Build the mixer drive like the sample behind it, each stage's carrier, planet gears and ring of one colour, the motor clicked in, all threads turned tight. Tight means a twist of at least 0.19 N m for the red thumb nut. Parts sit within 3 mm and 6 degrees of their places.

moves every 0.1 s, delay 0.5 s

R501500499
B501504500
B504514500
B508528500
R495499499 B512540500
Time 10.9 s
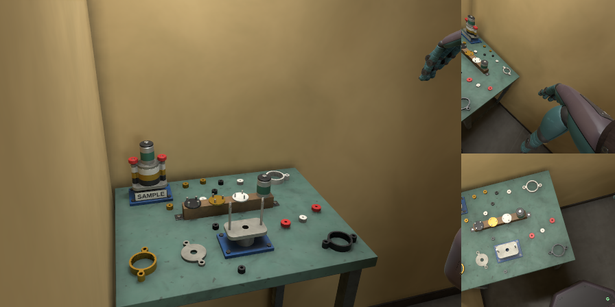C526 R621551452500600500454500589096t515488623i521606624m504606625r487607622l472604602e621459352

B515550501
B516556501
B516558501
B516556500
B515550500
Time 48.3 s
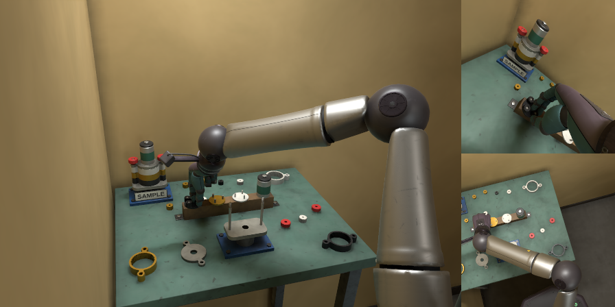C526 R482633453500600500470500595006t516536624i524558626m507556625r490542556l478542551e570552395

Rt500497500i500504500m500504500
hold
Rt500499500i500502500m500503500r500500501l500499501
Rm500502500r500498503l500499503
R501495499r500499506l500499503
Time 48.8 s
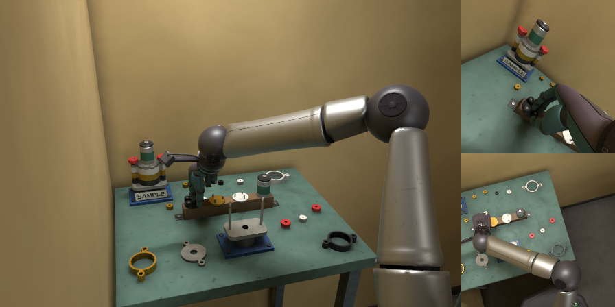C526 R482633453500600500470500595009t516534625i524559626m507557625r490542556l478542551e570552395

R500488499i499499500r500499504l501499506
R501484502501500499500r500500503l500500504
R503485507r500500502l500500502
R508490522r500500502l500500502
R515495542r500500502e508517518
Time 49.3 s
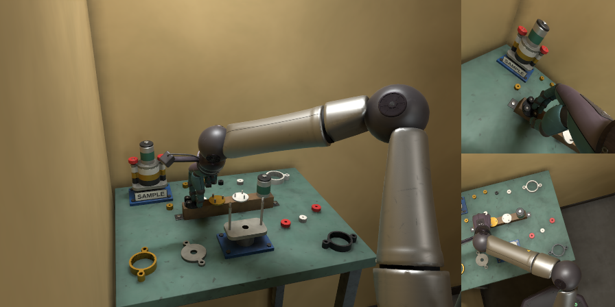C526 R482633453500600500470500595015t515532624i524563626m507562625r490540558l478541552e570552395

R521498560r500500502
R525499572r500500502l501500501
R527505575r500500502
R527516575e501542534
R524524564l500499501
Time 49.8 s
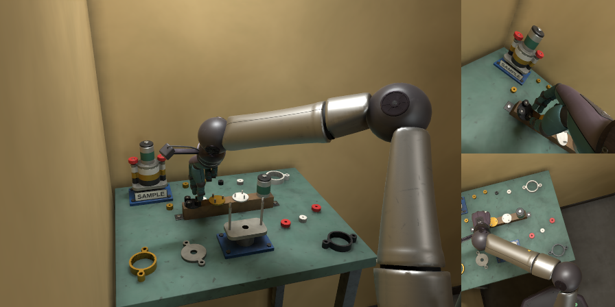C526 R483628457501600501470500595015t515531625i523562626m507562625r490540563l478540557e571553396

R518525548
R511519528
R505510513
hold
hold
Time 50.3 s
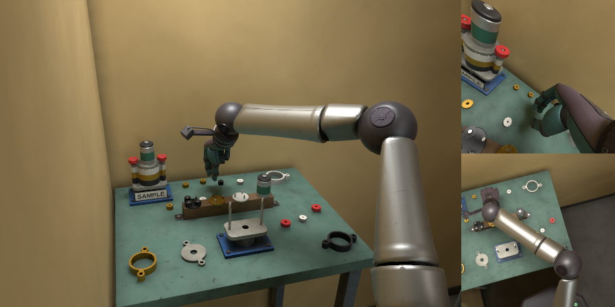C526 R492631487501600500470500595015t515531625i523562626m507562625r490540566l479540559e572568409

hold
hold
hold
hold
R500505499
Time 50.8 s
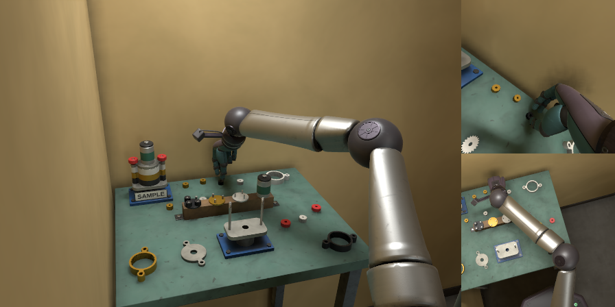C526 R495637497501600500470500595015t515531625i523562626m507562625r490540566l479539560e572573413

R500511499
R501516499
R501516499
R501511499500500501500
R500506499
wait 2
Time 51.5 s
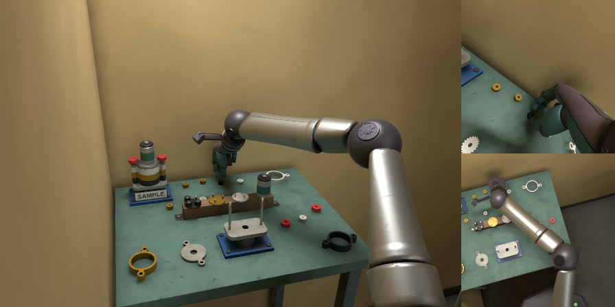C526 R495640497501600500470500595015t515531625i523562626m507562625r490540566l479539560e571574413

hold
Rt500505500i500494500m500495500
R501499499
Rt499505500i500494500m500495500
Rt500502499i500498499m499499499
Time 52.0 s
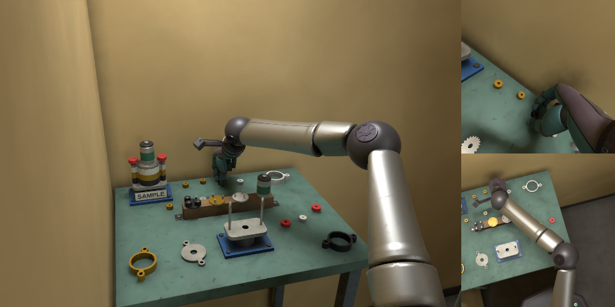C526 R495644497500600500470500595015t515531625i523562626m507562625r490540566l479539560e572574414

Rt500507498i500497499m499498499r500500499l500500499
Rt501511496i499496498m499496498r500500497l501500497
R500498499t501513496i499495498m500495498
R500491498500501500500t501511496m500494497r500500497
R499481495500503500500i499494498m500493497r500500497l501501497
R493463481500510500500e492478487
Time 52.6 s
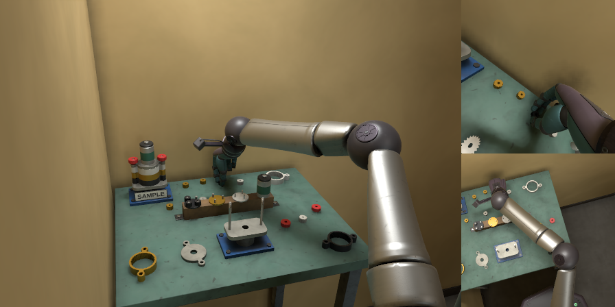C526 R495644497500600500470500595008t515534625i524557626m506559625r490540566l478539559e572574414

R485451464500518500500r500500497e483466478
R476456444500528500500r500500497l500500498e472459470
R471470432500535500500e462461468
R469485426500539499500t501511497r500501497l500500498e456470471
R470493428500538499500e455481477
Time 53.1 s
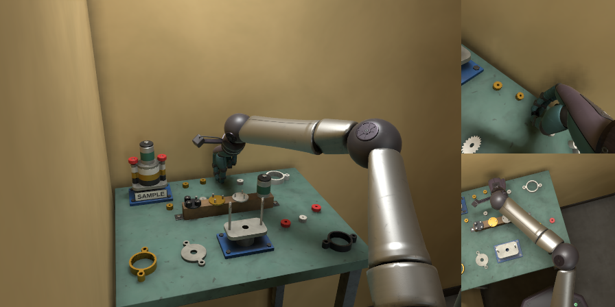C526 R495638496500600500474500597006t515536624i524556625m506558625r490540561l479540555e571571412

R476501442500531499500
R484506460500521500500r499501499l500501499
R493506478500512500500
hold
Rr500502499l500501499
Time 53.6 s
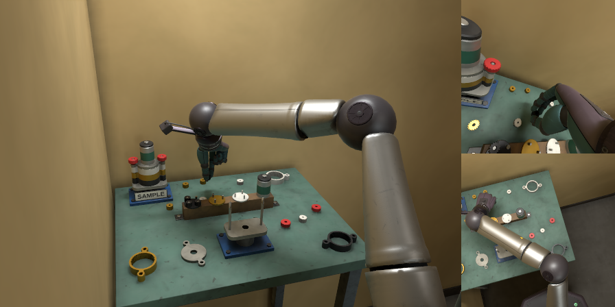C526 R484626469500600500521500598006t515536624i524556625m506558625r490540557l479540552e557556399

R501500499
hold
hold
hold
hold
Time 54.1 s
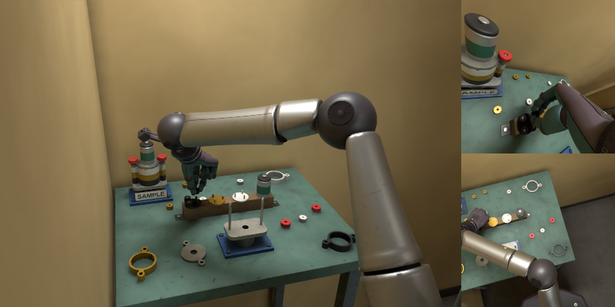C526 R480628458500600500539500592006t515536624i524556625m506558625r490542556l478541551e551556397

hold
R501500500
R501503500
R501505500
R501506499
R501505499
R500505499
R500505500
R501505500
R501505499
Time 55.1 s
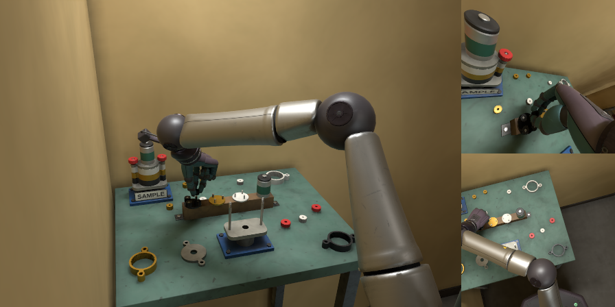C526 R479630459500600500539500592006t515536624i524556625m506558625r490543556l478542551e550556397

R501505499
R501504499
hold
hold
hold
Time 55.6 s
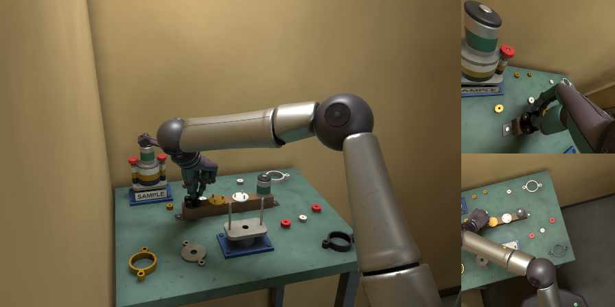C526 R479632459500600500539500592006t515536624i524556625m506558625r490543556l478542551e550557398

Rt501508497i499496498m500495498
Rt500503499i500499499m500498499
Rt500499500i500501500m500501500
Rt500497500i500503500m500503500
Rt500497500i500503500m500503500
hold
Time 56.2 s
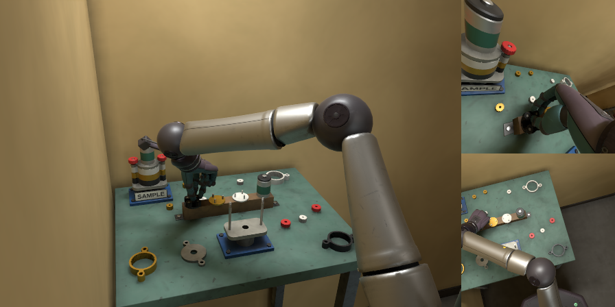C526 R479633459500600500539500592006t515536624i524556625m506558625r490543556l478542551e550557398

Rt500499500i500503500r500500501l500500501
Rr500498504l500499504
Rr500499504l501497504
Rr500498507l500499504
hold
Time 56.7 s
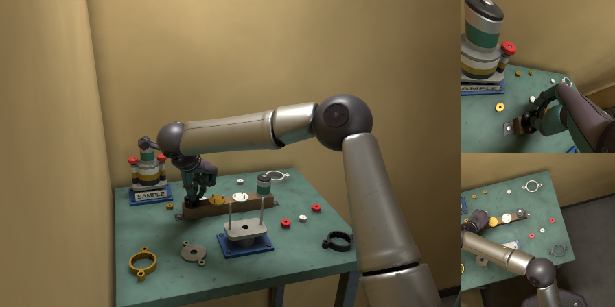C526 R479633459500600500539500592013t515532624i524559625m506561625r490543556l478542551e549557398

Rr500500504l500500502
Rr500500502
Rr500500502l501500502
hold
R502499500l500500502
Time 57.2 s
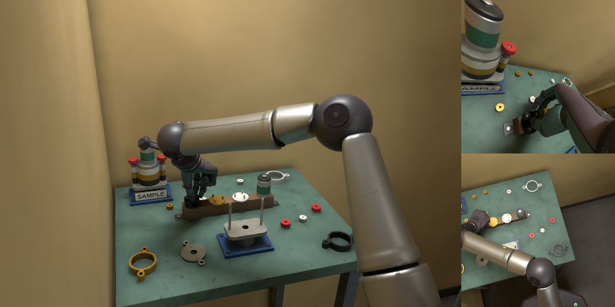C526 R479633459500600500539500592014t515532624i524561625m506562625r490540563l478540555e550557398

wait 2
R502491500t500498500i500502500m500502500l501500501
R502483504
R502479518500502500500e498506505
R503481535500504500500
R504489555500507500500l500499500
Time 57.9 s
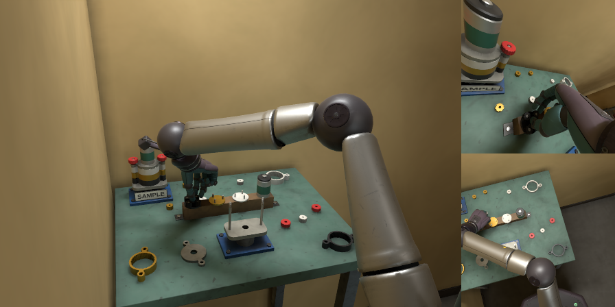C526 R479633459500600500539500592014t515532624i524561625m506562625r490540566l478540559e550557398

R506498569500509500500
R507513575500510500500
R507526573500509500500
R506530558501507500500
R505526540501505500500
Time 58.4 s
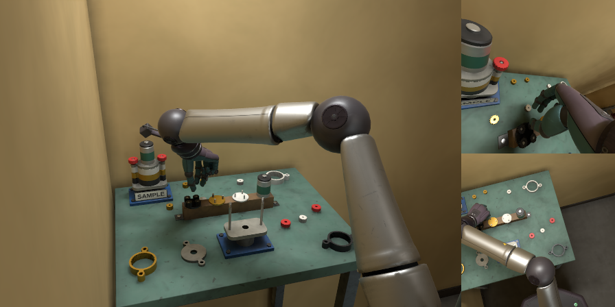C526 R480627469500600500543500590018t515530624i524563625m506563625r490540566l479539559e547560400

R504516521
hold
hold
hold
hold
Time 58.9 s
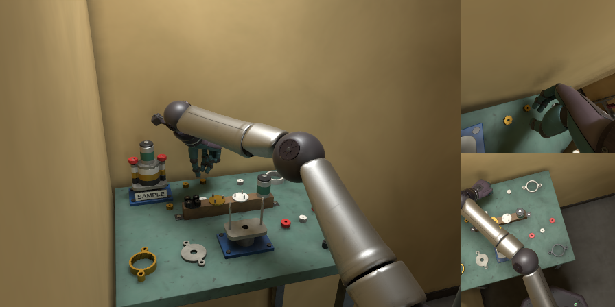C526 R481635496500600499553501585018t515530624i524563625m506564625r490540566l479539559e533583409

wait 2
R500505500
R500511500
R500516499
R500516499e502508504
R501511499
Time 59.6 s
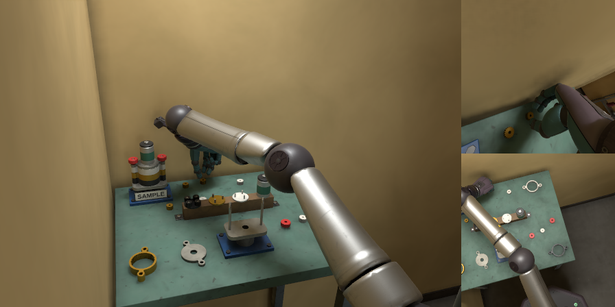C526 R481638498500600500554500584018t515530624i524563625m506564625r490540566l479539559e531586410

hold
hold
hold
Rt500504500i499496500m500495500
hold
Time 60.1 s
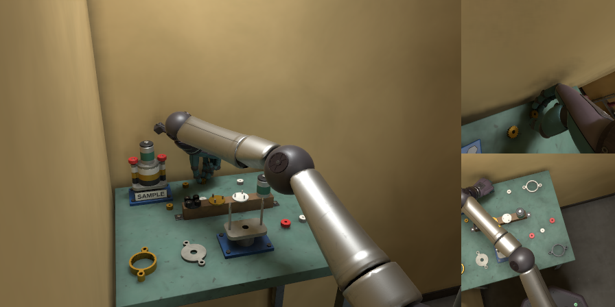C526 R481643498500600500554500584018t515530624i524563625m506564625r490540566l479539559e532588411

Rt500504500m500495500
Rt500499500i500496500m500499500
Ri500496500
Ri500496500
Rt500503499i500501500m500498499
Rt501509498i500499499m500496498r500500499l500501499
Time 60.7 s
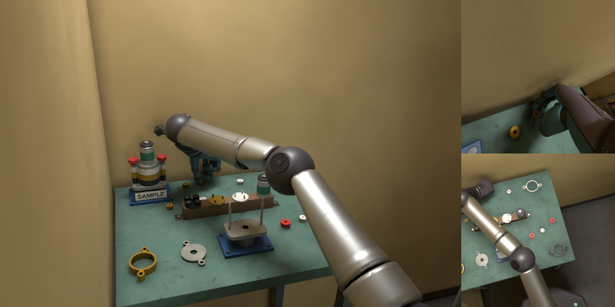C526 R481644498500600500554500584012t515533624i523560625m506560626r490540566l479539559e532588411

R501498499t501507499i500500499m500497499r500500497l501500497
R501491498i500498499
R503482496501498500500t500505499m500497499r500500497l501500497
R507468485501493500500t500506498i499497499m499496498r500500497l500500498
R512458473500486500500t500507498m499495498l500500498
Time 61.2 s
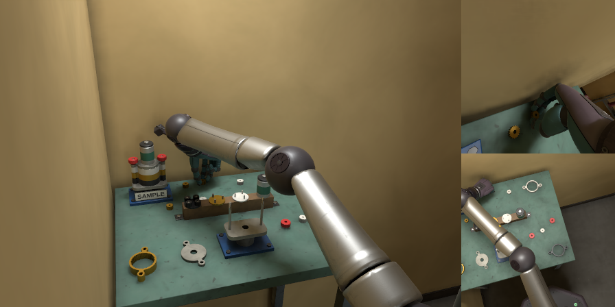C526 R481643498500600500554500584011t515532624i524558625m506559625r490540566l479539559e532588411

R517457461500480501500t500508498i499496499r500500497l500500498e556438484
R521468451500475500500m500495498l501501498e565438477
R524481443500471500500t500510497i499495499m500494498r500501497l501501498e568443471
R527491435499467500500l500501498e568447463
R528497430499465500500e566452456
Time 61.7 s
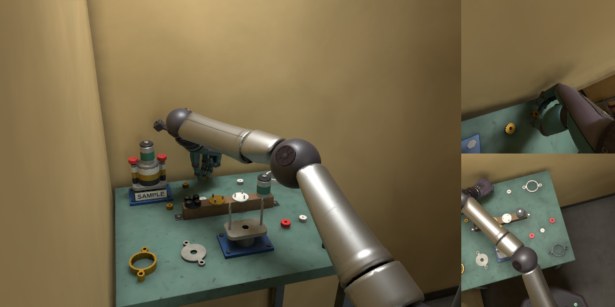C526 R482635495500600500548500588010t516534624i524558625m506559625r490540561l479539555e538578410

R524503439499470500500t500510497r499501498e552464461
R518507454499478500500e536478472
R510508474499487500500i499495498l500501499
R505505488
Rr500502499
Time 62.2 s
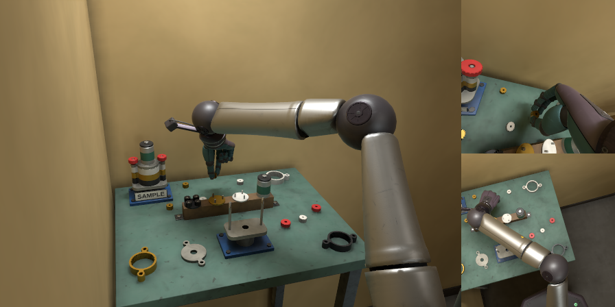C526 R493626472500600501508499600009t515534624i524557625m506558625r490541558l479540552e567554397

hold
hold
hold
hold
hold
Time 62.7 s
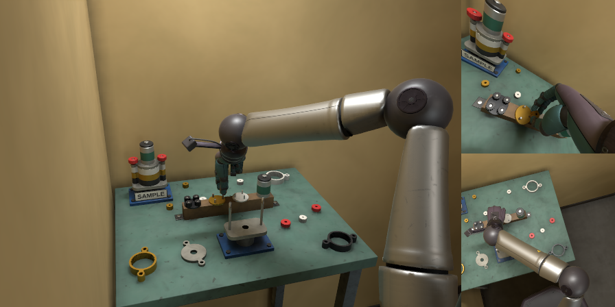C526 R497628460500600500487500599008t515534624i523557625m506559626r490542556l478541551e576548390

hold
R501500499
R500502501
R500504501
R500505501
R500505500
R500505499
R501505499
R501506499
R501506500
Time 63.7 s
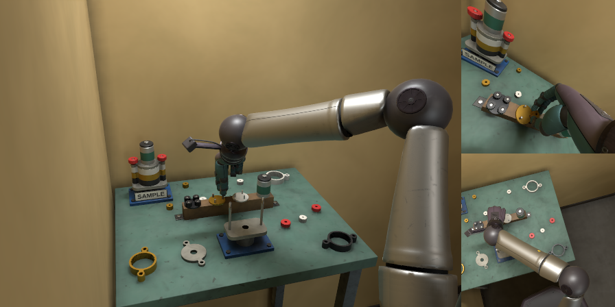C526 R497629461500600500488500599008t515534624i523557625m506559626r490543556l478541551e576548391

R501505500
R501504500
hold
R501501499
hold
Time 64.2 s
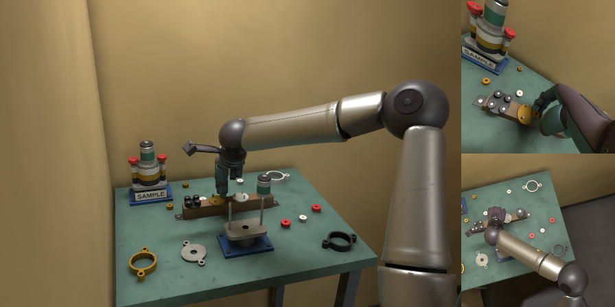C526 R497632461500600500488500599008t515534624i523557625m506559626r490543556l478541551e575549392

Rt500510497i499496499m500493497
R501499499
hold
hold
hold
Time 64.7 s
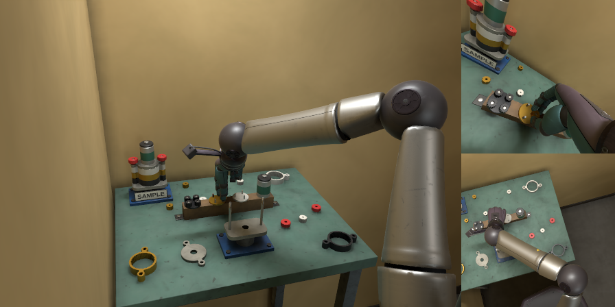C526 R497633461500600500487500599008t515534624i523557625m506558625r490543556l478541551e575549392

hold
hold
Rt500506498i500497499m500496498
Rt500502500i500499500m500499500
Rt500499500i500502500m500502500
Rt500497500i500504500m500504500
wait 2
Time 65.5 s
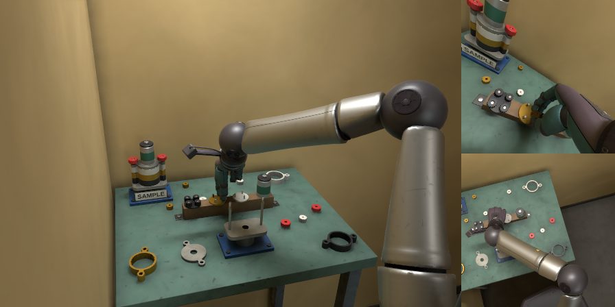C526 R497633461500600500488500599009t515534624i523557625m506558625r490543556l478541551e575549392

Ri500502500m500502500r500499502l500499502
Ri500502500m500501500r500498506l501498505
Rr500499504l500499504
Rr500497504
Rr500498504l500500502
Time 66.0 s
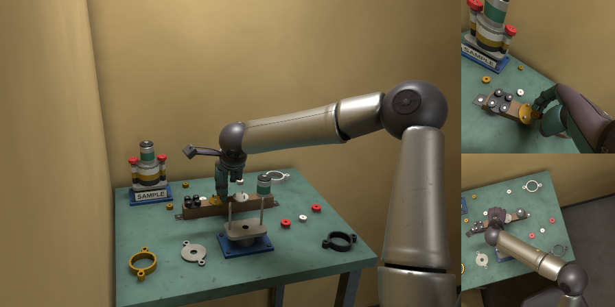C526 R497633461500600500488500599016t515531624i524561625m506562625r490543556l478541551e575549392

hold
hold
R500492500r500500502l500500502
R500486500
R498484503r500501501
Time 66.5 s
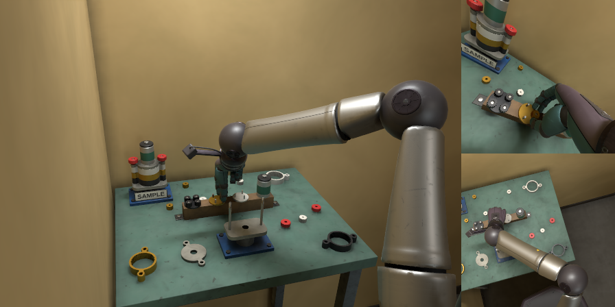C526 R497633461500600500488500599017t515530624i524563625m506563625r490540562l478540556e575549392

R493487508r500501501l501500501
R481493521
R468497536
R457500548l500499501e463538541
R452502554e455546543
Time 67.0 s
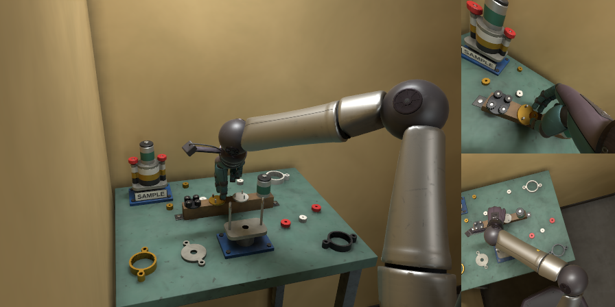C526 R497630461500600500488500599017t515530624i524563625m506563625r490540565l478540558e575548391

R452512555e448553540
R454522552e445556534
R465526541
R476522527
R489514514
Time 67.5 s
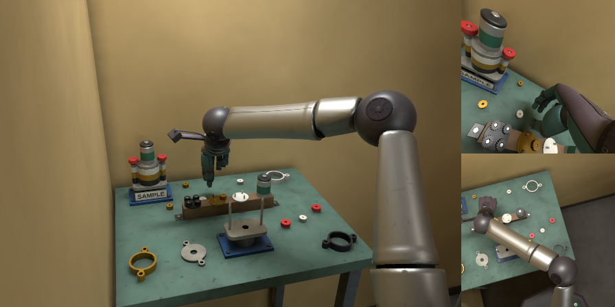C526 R483628476500600500487500599017t515530624i524563625m506563625r490540566l479539560e564559403

hold
hold
hold
hold
hold
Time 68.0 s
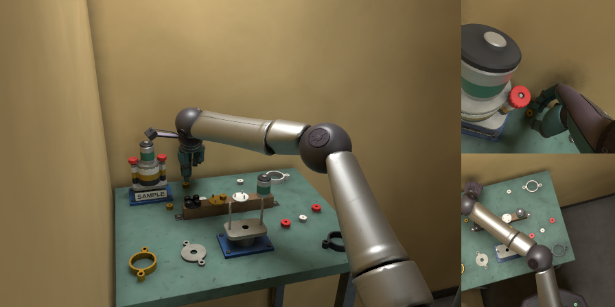C526 R469637491500600499488501599017t515530624i524563625m506563625r490540566l478539560e547577412

hold
R501504500
R501510500
R501515499
R501515499
R502510499
hold
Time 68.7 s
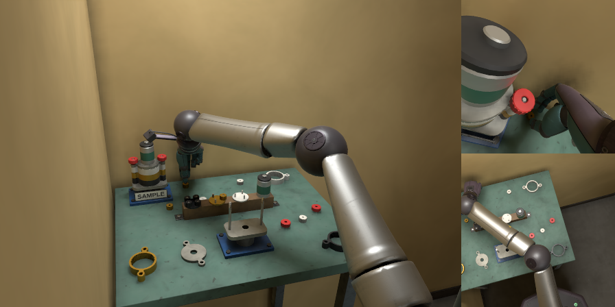C526 R468638492500600500488500599017t515530624i524563625m506563625r490540566l478539560e546577412

hold
R501500499
hold
hold
Rt500505500i500495500m500495500
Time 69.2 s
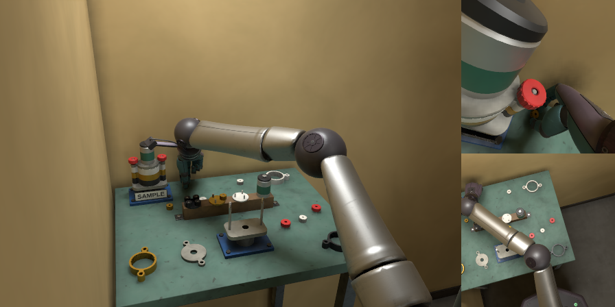C526 R469643492500600500488500599017t515530624i524563625m506563625r490540566l478539560e546579413

hold
Ri500495500m500495500
Rt500499500i499500500
Rt501505499i499498499m500498499
Rt501510497i499496499m500497498r500500497l501501498
Rt501512497i500495499m500496498
Rt501510497r500500497l501501497
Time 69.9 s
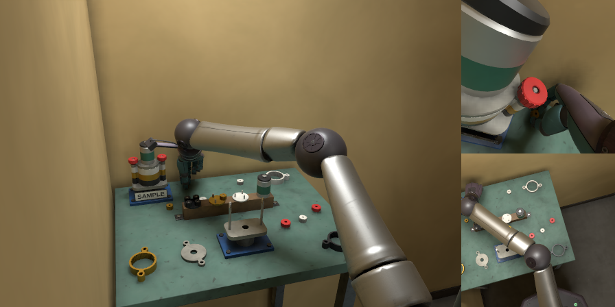C526 R469643492500600500488500599011t515533625i524559626m506559626r490540566l478539560e546579413

R501494499500499500500i499494498m500495498r500500497l501500497
R502484498500498500500t500510497r500500497
R508469489500490500500m499494498r500500497l500500498
R519453473500478500500r500500497l500500498e545468490
R530452455500464500500t501511497l500500498e572463487
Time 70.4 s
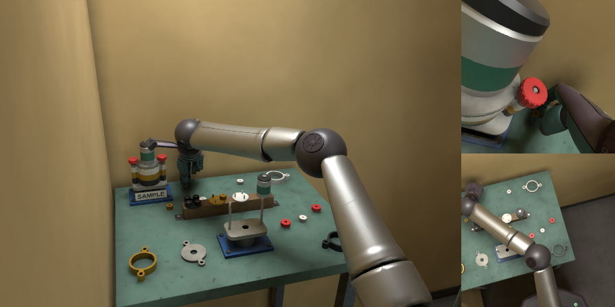C526 R469643492500600500488500599009t515535624i524559626m506559625r490540563l479540558e546579413

R539465441500452500500r500501497l500501498e590472486
R543481433500445500500l500501498e596490488
R545492429500443500500m500494497e594510491
R540497437500449501500
R531502452500461501500r499501499l500501499
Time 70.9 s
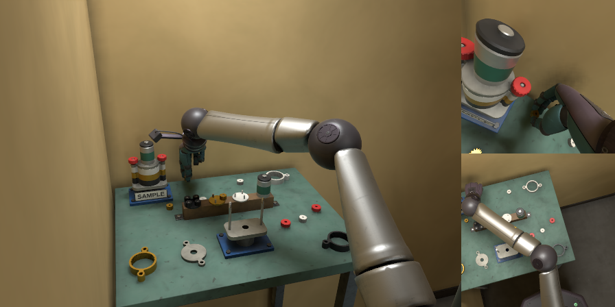C526 R473631485500600500467500594009t515535624i524558625m506558626r490540559l479540554e559570410

R519504470500475501500
R509504484
Rt501511496m500495498r500502499
R501500497499498500500
R501500499
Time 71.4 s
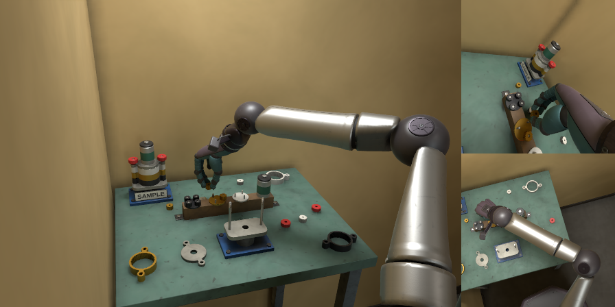C526 R491627460500600501413500549008t515535624i524558625m506558625r490541557l478541552e594571407

hold
hold
hold
hold
hold
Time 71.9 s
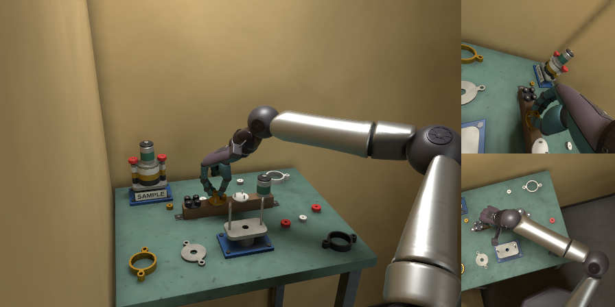C526 R493628456500600500408500538008t515535624i524558625m506558625r490543556l478542551e598574408

hold
hold
R500500499
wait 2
R500501498
R499503498
R499504498
R499505498
R500505499
R501505499
R501505499
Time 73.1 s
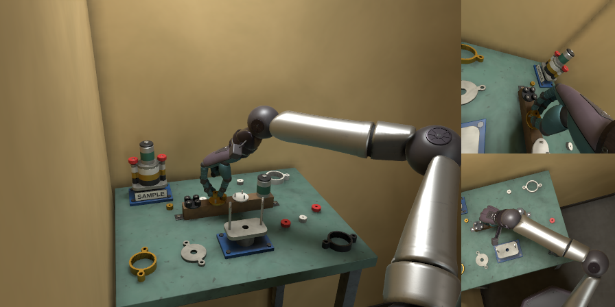C526 R493629456500600500408500538008t515535624i524558625m506558625r490543556l478542551e598574408

R500499499
hold
hold
hold
hold
